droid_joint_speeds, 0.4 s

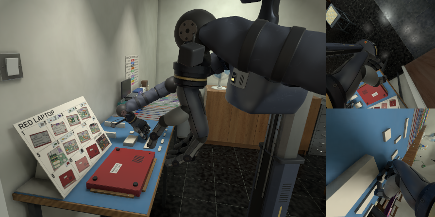R joints 54 30 -77 41 68 -106 96, 453 -349 9, -61 41 -68, -26 -91 -32, 16, tips 17 25 106, 17 68 107, 6 44 74, -10 40 66, -21 39 60. L joints 74 80 -62 118 92 -99 -157, 443 381 331, 62 -16 -77, 74 -21 64, 31, tips 15 -24 124, 21 -70 125, 4 -69 125, -12 -69 122, -28 -72 110. Torso joints 798. Base. Camera 484 724 522, -11 -95 -29, -99 10 4

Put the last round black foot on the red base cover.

[0.00, 0.00, 0.00, 0.01, 0.00, 0.00, 0.01, 0.91, 0.000, 0.012, 0.000, 0.001, -0.012, 0.000, 0.000, 0.000, 0.000, 0.000, 0.000, 0.000, 0.000, 0.000, 0.000, 0.00, 0.00, 0.00, 0.00, 0.00, 0.00, -0.01, 0.68, 0.000, 0.000, 0.000, 0.000, 0.000, 0.000, 0.000, 0.000, 0.000, 0.000, 0.000, 0.000, 0.000, 0.000, 0.000, 0.000, 0.000, 0.000, 0.000]
